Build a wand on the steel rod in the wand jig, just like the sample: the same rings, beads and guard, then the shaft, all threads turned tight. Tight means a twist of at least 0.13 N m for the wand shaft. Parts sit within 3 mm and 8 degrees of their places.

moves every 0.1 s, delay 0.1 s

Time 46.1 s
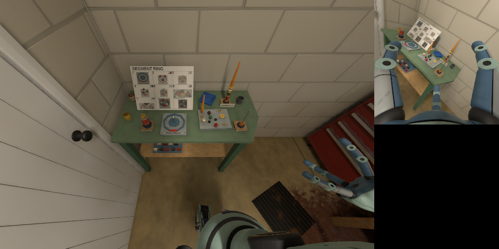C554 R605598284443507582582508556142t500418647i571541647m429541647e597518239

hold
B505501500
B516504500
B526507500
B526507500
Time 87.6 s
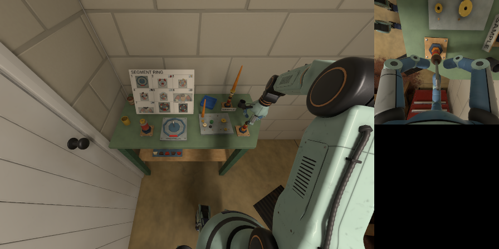C554 R593645362493600502546501589029t500477632i520512633m480512633e572535292

R491466500499513499500
R480476500498516498500
R471488501498518498500
R468501501498518498500
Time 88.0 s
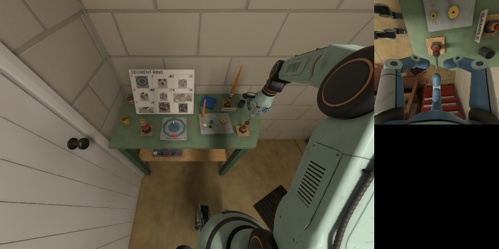C554 R589630363496600502561501579029t500477632i520512633m480512633e568528287

R470515501498516498500
R475528501499513498500
R478538501500508499500
R479544501500503500500
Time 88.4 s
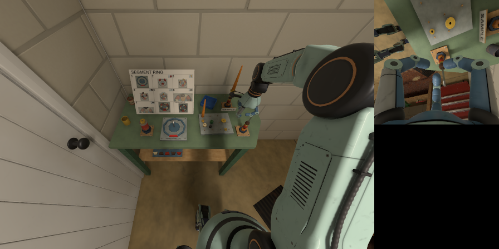C554 R576636363500600500578500562029t500477632i520512633m480512633e562529289

R479547500
R481545500
R485538500
R493526500
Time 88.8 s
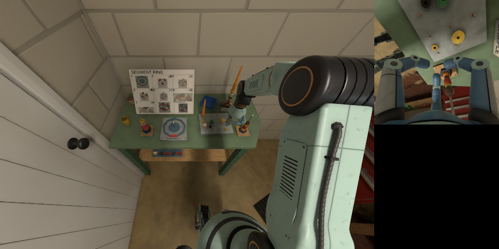C554 R567656363500600500580500560029t500477632i520512633m480512633e559537297

R498515500
R499506500
hold
hold
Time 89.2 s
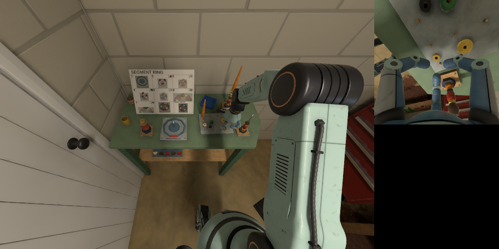C554 R565664363500600500580500560029t500477632i520512633m480512633e558541301

hold
R500505500500506500500
R500510500500511500500
R500513500500513500500
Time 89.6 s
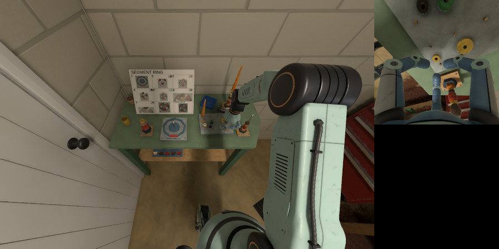C554 R565665364500600500583500555029t500477632i520512633m480512633e559541301

R500514500500513500500
R500514500500508500500
R500515500500503500500
R500513500
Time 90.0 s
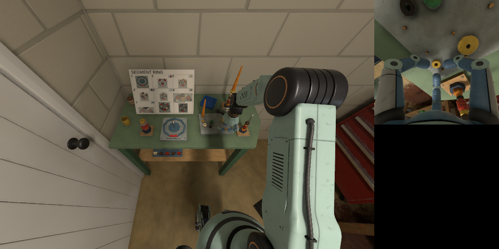C554 R565672364500600500591500542029t500477632i520512633m480512633e559546304

R500510500
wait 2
Ri501500501
Rt500500501m499500501
Rt500505501i496498501m503498501
hold
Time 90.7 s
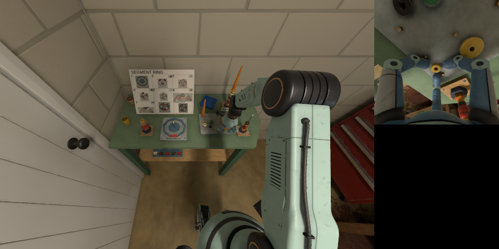C554 R565674364500600500591500542029t500477632i520512632m480511632e559547305

Ri496497500m504498500
Rt500504500i495497500m504497500
Rm504497500
Rt500503500i496497500m504498500
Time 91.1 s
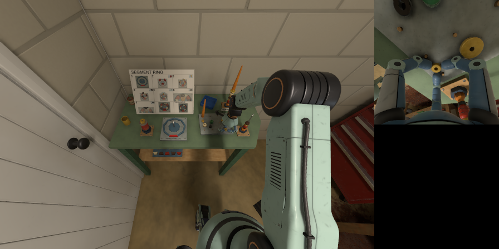C554 R565674364500600500591500542021t500482633i516509633m483510632e559547305

Rt500504500i496497500m504498500
Rt500499500i500499500m502499500
Rt500501499i497498498m502499498
Rt500502498i495497497m504498497
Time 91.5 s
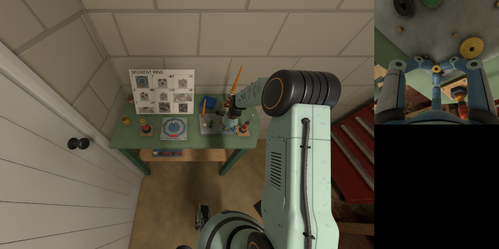C554 R565674364500600501591500542016t500483633i514508633m486508633e559547305

R500502499i495498497
R500494499t500503499m504498498
R500484500
R501472500
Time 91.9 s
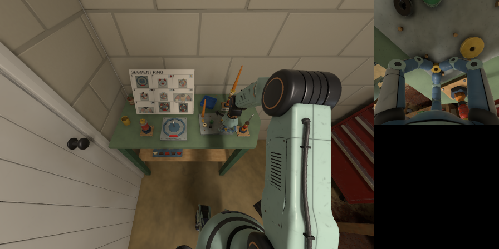C554 R565672363500600500591500542015t500483632i513508632m486507632e559545304

R503463500
R508456499
R512453499
R515449500
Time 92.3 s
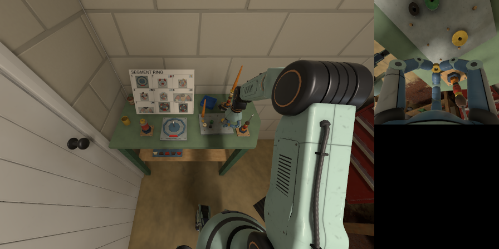C554 R567655363500600501591500542015t500484632i513508632m486507632e560535295

R518450500
R523453500
R529459499
R536471499
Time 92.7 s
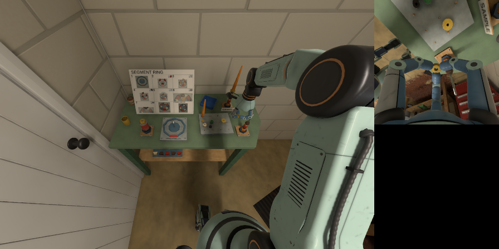C554 R575636363500600501591500542015t500484632i513508632m486507632e562529289

R540484500
R534494500
R523499500
R511500500i497497498
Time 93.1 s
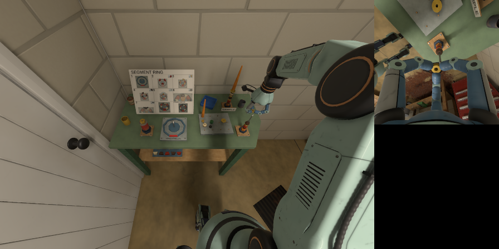C554 R590628362500600500591500542015t500484632i513508632m486507632e567528287

hold
hold
hold
R500507501
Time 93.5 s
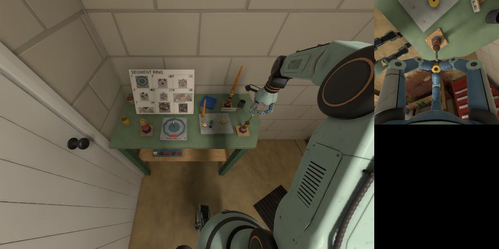C554 R593627362500600500591500542015t500484632i513507632m486507632e569529287

R500513501
R500514501
R500512500
R500511499
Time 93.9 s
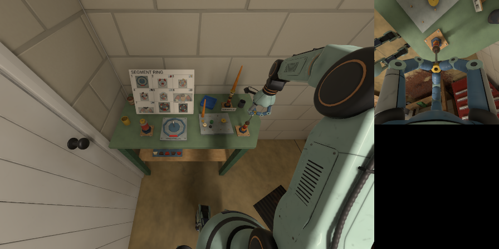C554 R593632363500600500591500542015t500484632i513507632m486507632e569531289

R500511500
R500516501
R500522500
R500528500
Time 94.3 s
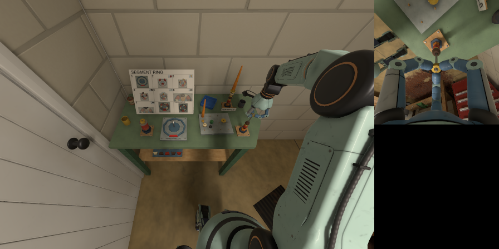C554 R593638363500600500591500542015t500484632i513507632m486507632e570532291

R500531500
R500525500
R500516500
R500508500
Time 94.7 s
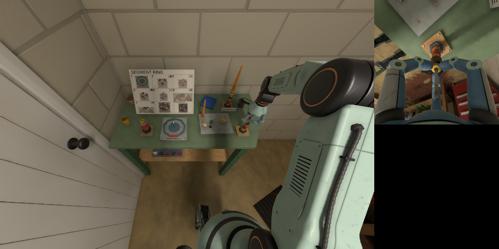C554 R593650363500600500591500542015t500484632i513507632m486507632e571537295

hold
hold
Ri497498499m503499499
Rt500501500i499499500m501500500
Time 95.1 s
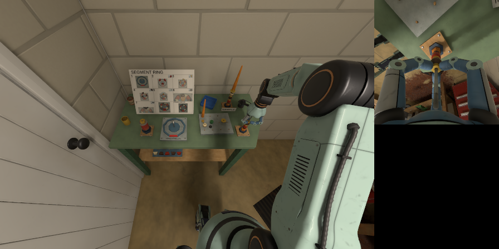C554 R593652363500600500591500542015t500484632i513507632m486507632e571538296

Rt500499500i501500500m499500500
Rt500496500i503502500m497501500
Rt500494500i504503500m496502500
Rt500491500i509505500m492505500
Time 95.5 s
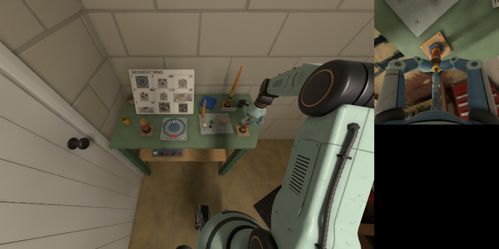C554 R593652363500600500591500542018t500482633i514508633m485508632e571538296

Rt500494500i507504500m494504500
Rt500497500
hold
hold
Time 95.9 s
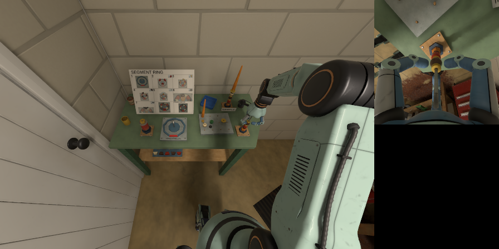C554 R593652363500600500591500542034t500474632i522512633m478512632e571538296

R500499500
R500492500
R500483500
R500472499
R499463500
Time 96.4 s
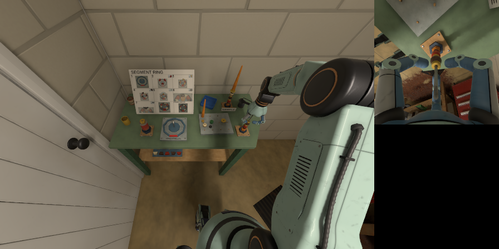C554 R593648363500600500591500542035t500474633i522513633m478512632e571536294

R495459501
R487463501500501500500
R471477503500504500500
R457494505499506500500
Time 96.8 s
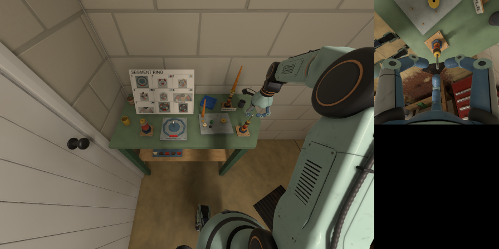C554 R591631363500600501591499541035t500474633i522513633m478512632e568529288

R452510506499507500500
R453520506500508501500
R456526506500508501500
R457528505500507500500
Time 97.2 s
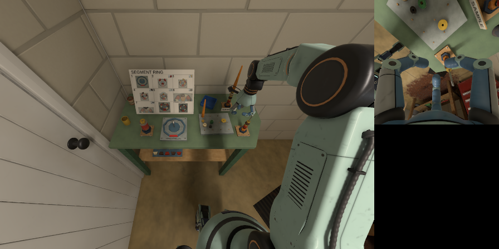C554 R571634366500600500595500531035t500474633i522513633m478512632e560529290

R456530505500507500500
R457529505500508501500
R458529505500508501500
R458529505501507501500
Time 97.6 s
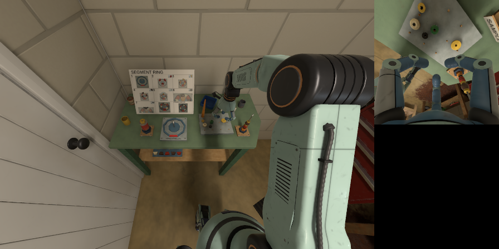C554 R551647368501600500598500520035t500474633i522513633m478512632e552535296

R459527505501505500500
R464525504
R477522503500501501500
R489517501
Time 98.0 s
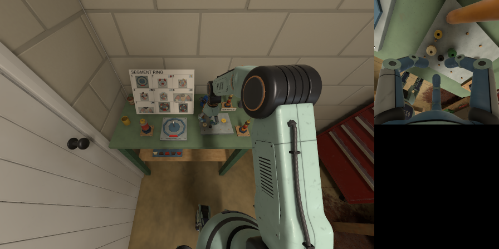C554 R534659371501600500599499512035t500474633i522513633m478512632e543543302

R497509500
R499503500
hold
hold
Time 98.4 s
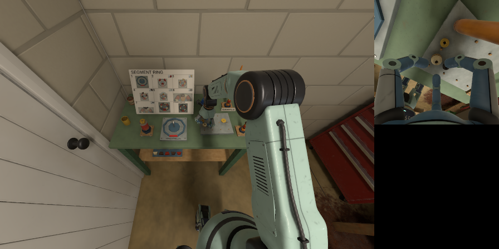C554 R531664371500600500599500511035t500474633i522513633m478512632e541546304

R501506500
R501512499
R500516500
R500516501
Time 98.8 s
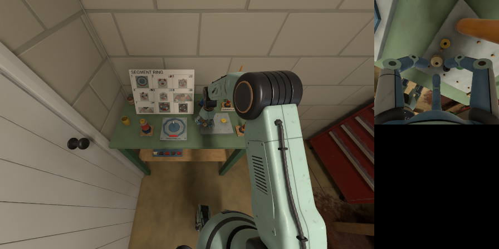C554 R531667371500600500599500512035t500474633i522513633m478512632e541548305

R500514500
R500509500
R500505500
hold
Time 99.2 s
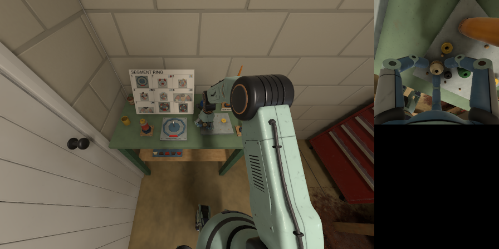C554 R531672371500600500599500512035t500474633i522513633m478512632e541551307

hold
Rt500506500i496498500m504498500
hold
Ri496498500
Rt500503500i496497500m504498500
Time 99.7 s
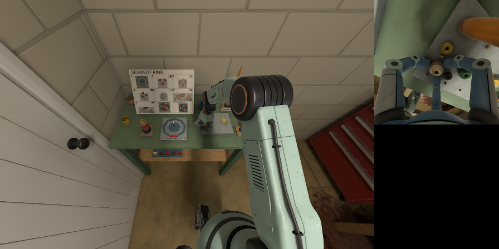C554 R531673371500600500599500512027t500479633i520511633m481511632e541552308

Rt500503500i496497500m504498500
Rt500503500i496497500m504498500
Rt500500499i498499499m501499499
Rt500501498i495498497m504498497
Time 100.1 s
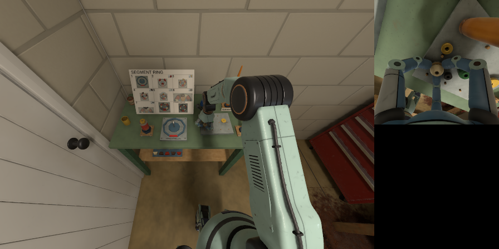C554 R531673371500600500599500512023t500481633i517510633m483510633e541552308

R500500500t500502497i494497495m505497496
R500493500i495498496m505498497
R500484500
R500475500i496498498
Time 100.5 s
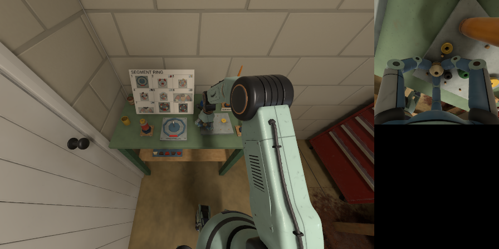C554 R531672371500600500599500512022t500481632i516509632m483509632e541551307

R501469499
R503467499t500502499
R508466499
R520467497
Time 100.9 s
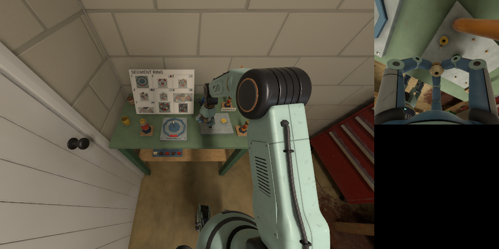C554 R531659371500600500599500512022t500481631i517509632m483509632e542543302

R532469496
R539472496
R543473495
R543474495500500499500
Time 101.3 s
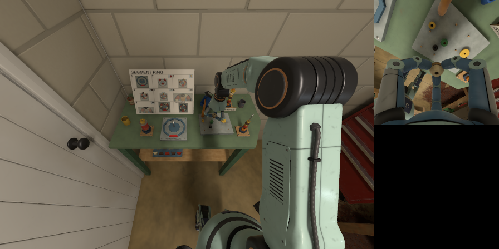C554 R544645369500600500599500512022t500481632i517509632m483509632e549535296

R544473495
R543475495
R543476495
R544480495
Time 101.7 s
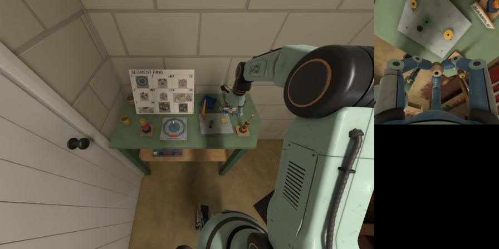C554 R563633366500600500599500511022t500481632i517509632m483509632e557529290

R545485495
R544490495m504497497
R541495496
R532498496
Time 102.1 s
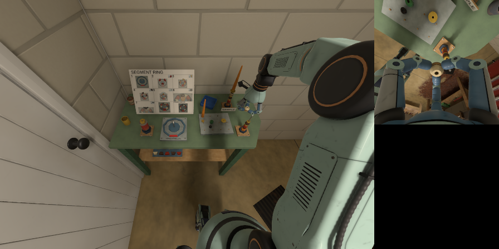C554 R583626364500600500599500511022t500481632i517509632m483509632e564527287

R520500498
R511500499
hold
hold
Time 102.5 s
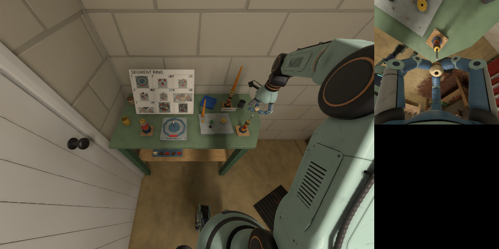C554 R593626362500600500599500511022t500481632i517509632m483509631e568528287

hold
R499506501
R499512501
R500514501
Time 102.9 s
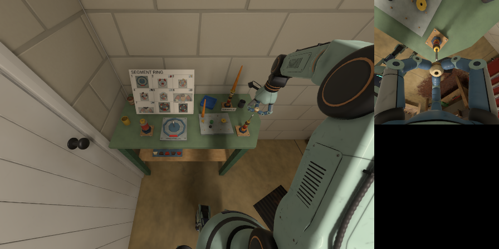C554 R593627363500600500599500511022t500481632i517509632m483509631e568529287

R500513500
R500511500
R500510500
R500514500
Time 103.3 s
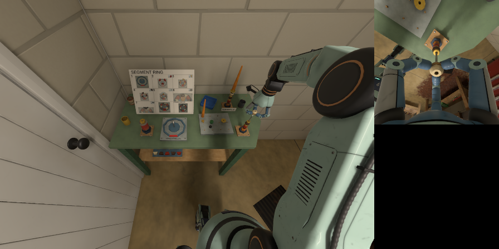C554 R593633363500600500599500511022t500481632i517509632m483509631e569530289

R500519500
R500525500
R500529500
R500525500
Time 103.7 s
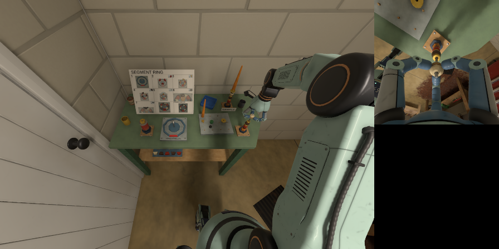C554 R593642363500600500599500511022t500481632i517509632m483509631e570533292

R500516500
R500507500
R500502500
R500500500
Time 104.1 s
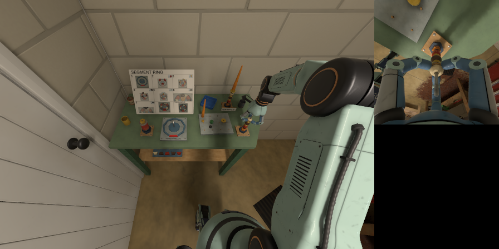C554 R593648363500600500599500512022t500481632i517509632m483509631e571537295

hold
Rt500501500i497498498m503498499
Ri499499500m501499500
Rt500499500i501501500m499501500
Rt500497500i503502500m498502500
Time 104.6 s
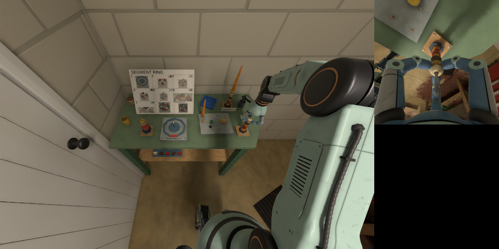C554 R593648363500600500599500512022t500480632i517509632m483509632e571536295

hold
hold
R500499500
R500492500i501501500m499501500
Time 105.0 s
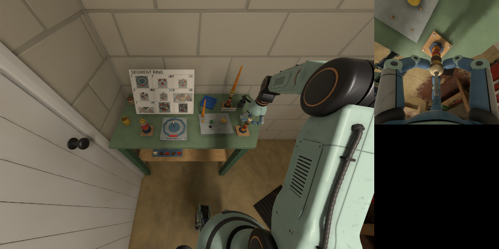C554 R593648363500600500599500512028t500478632i520510632m481510632e571536295

R500483500t500499500
R500471500
R498464500500499500500m499501501
R488465500500497500500
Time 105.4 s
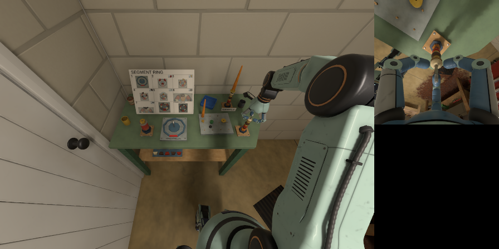C554 R593641363500600500599500512030t500477632i520511632m480511632e570533292

R477471502500493500500
R470485503500488500500
R466499504499484500500
R467510504499483500500
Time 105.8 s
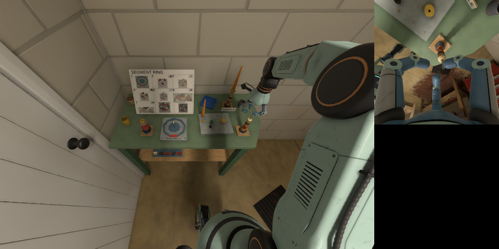C554 R585629364501600501597499522031t500477632i521511632m480512633e565528287

R469516504500482501500
R471520503500482501500
R471522503500482500500
R473523503500483500500
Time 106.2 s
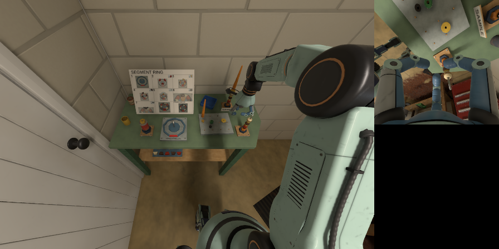C554 R570635366500600500588500548031t500477632i521511632m480512633e560530290

R473524502500483500500
R473523503501483500500
R473522503501482501500
R473523503500482501500
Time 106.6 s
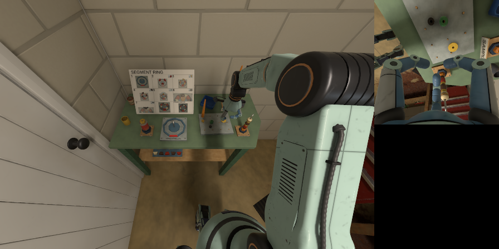C554 R558645367501600500572499569031t500477632i521511632m480512633e555534295

R473523503500483500500
R471524503500487500500
R471525503500491500500
R480523502
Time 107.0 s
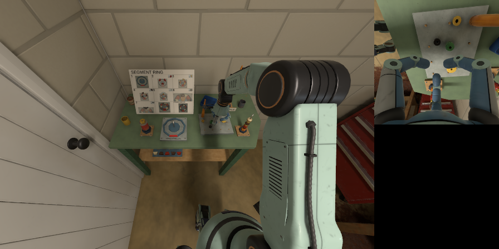C554 R544657369500600500551500586031t500477632i521511632m480512633e548541301

R491518501
R498510500
hold
R500500500
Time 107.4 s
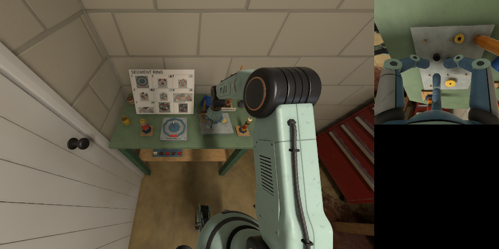C554 R540664369501600500549500587031t500477632i521511632m480512633e546544303

hold
R500501500500499500500m501500500
R500508500t500503499i497499499m504498498
R500516500t500500501i500501500m501500500
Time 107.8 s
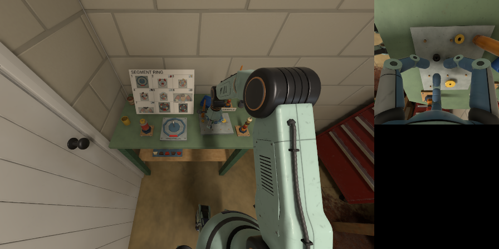C554 R540664369500600500549500587030t500477632i520511632m480512633e546544303

R500519500t500503499i496498498m503498498
R500520500t500499501i501500501m499500501
R500517500t500502499i497498499m503498499
R500512500t500500501i501500501m499500501
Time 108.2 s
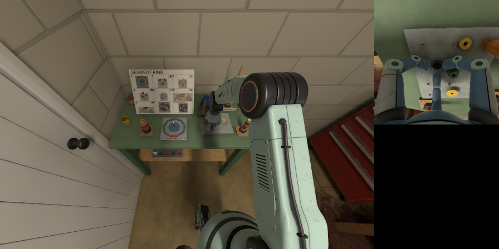C554 R540673369500600500549500587026t500478632i519511632m482510632e546549306

R500506500i500500501
Rm498501501
Rt500499501
Ri501501501m498501501
Rt500504501i497498501m503498501
hold
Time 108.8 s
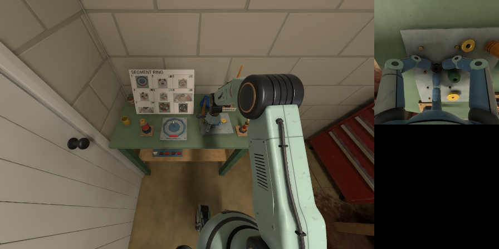C554 R540674369500600500549500587025t500479632i518510632m482510632e546551308

Ri496498501
Rt500504500i496498500m504498500
Rt500504500i495498500m504498500
Rt500504500i495498500m504498500
